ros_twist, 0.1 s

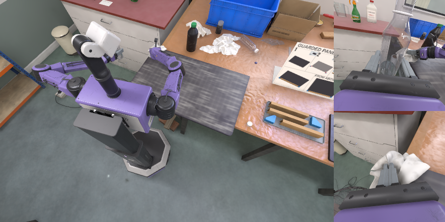R 741 54 855, 77 34 -53, 40 -92 0, 3. L 565 284 964, 94 -31 -14, -31 -95 0, 50. Base. Camera -270 -372 1823, 42 15 -90, 27 -96 -4

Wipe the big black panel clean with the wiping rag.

right_twist: {linear: {x: -0.067, y: -0.219, z: 0.004}, angular: {x: -0.05, y: 0.16, z: -0.24}}
right_gripper: {position: 0.000}
left_twist: {linear: {x: 0.000, y: 0.000, z: 0.000}, angular: {x: 0.00, y: 0.00, z: 0.00}}
left_gripper: {position: 0.044}
cmd_vel: {linear: {x: 0.000, y: 0.000}, angular: {z: 0.00}}
